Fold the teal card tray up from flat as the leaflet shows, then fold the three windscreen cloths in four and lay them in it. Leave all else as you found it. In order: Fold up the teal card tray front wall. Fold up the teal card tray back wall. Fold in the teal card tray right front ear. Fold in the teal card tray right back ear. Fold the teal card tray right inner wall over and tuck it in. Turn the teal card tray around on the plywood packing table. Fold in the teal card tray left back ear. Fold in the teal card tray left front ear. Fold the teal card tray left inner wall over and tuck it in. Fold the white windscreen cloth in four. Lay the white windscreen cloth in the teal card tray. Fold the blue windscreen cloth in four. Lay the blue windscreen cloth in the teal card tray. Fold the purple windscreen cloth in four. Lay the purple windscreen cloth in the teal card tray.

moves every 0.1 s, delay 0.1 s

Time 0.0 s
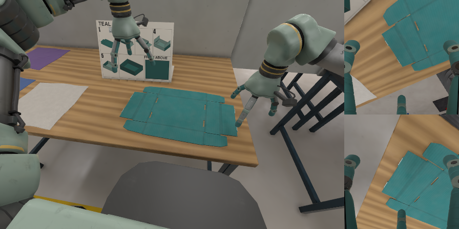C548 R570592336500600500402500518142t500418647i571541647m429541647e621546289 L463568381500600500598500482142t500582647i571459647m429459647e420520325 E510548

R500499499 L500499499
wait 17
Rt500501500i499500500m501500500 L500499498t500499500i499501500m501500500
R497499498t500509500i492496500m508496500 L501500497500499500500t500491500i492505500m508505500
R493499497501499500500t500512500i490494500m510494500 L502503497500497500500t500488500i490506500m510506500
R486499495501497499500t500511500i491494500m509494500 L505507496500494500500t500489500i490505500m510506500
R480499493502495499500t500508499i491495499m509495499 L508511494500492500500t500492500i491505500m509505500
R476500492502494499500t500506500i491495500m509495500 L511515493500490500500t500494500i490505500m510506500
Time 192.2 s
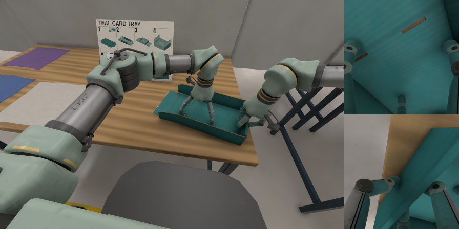C548 R574613336493600504409492542005t500489644i506509642m495508642e619527283 L531615358500600500543500590142t500582647i571459647m429459647e465551334 E510548

R502504499497500494500 Lm508503502
R502505499497500494500 Lt500496501
R502506499497500494500
R502507499497501494500i478482481m524482478 Lt500496502
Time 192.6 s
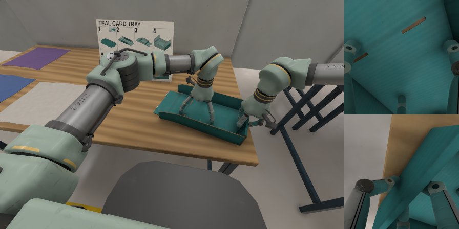C548 R574613336499600501409498542004t500489644i505508642m495508642e616526286 L531615358500600500543500590142t500582646i571459647m429459646e465551334 E510548

Rm522482480
Rt500520488 Lt500495502
Lt500495502
Li495504502
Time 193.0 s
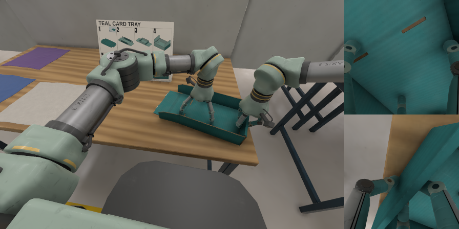C548 R574613336503600500409502542004t500488644i506508642m495508642e615525288 L531615358500600500543500590142t500582647i571459647m429459646e465551334 E510548

R504506498499500499500
Lm508502504
hold
Li496504503
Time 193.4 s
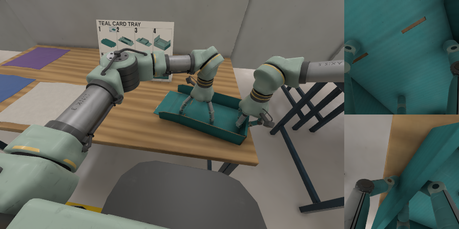C548 R574613336503600500409503542004t500488644i506508642m495508642e615525288 L531615358500600500543500590142t500582647i571459646m429459647e465551334 E510548

R503507499498500498500 Lt500496501i496504503
R503508499498501497500
R503509499497501496500 Lt500497501
R503510499497501495500t500522485 Lm507503502
R503510499497500495500e493507509
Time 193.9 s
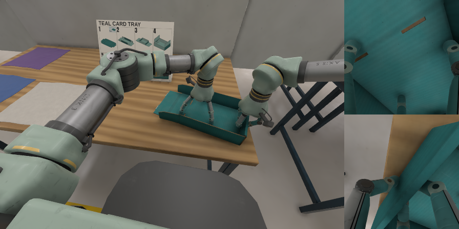C548 R574613336505600499409505542005t500488644i506508642m495508642e613525289 L531615358500600500543500590142t500582647i571459647m429459647e465551334 E510548

R503511498497500495500e494510509
R503511498497500495500t500522486e496512508
R503511498497500495500e495512509
R503511499497500494500e493511510
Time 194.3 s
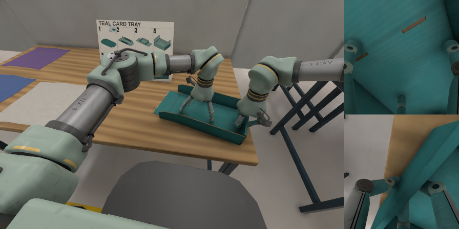C549 R574615334509600497410510542005t500489644i505509642m495509642e611527289 L531616356500600500543500590142t500582647i571460647m429459647e465552332 E510548

R503512499497501495500e492509510 Li496503501
R503512498497501496500 Lm507502502
Ri478481480m522481480
R503511498498500498500 Li496502502
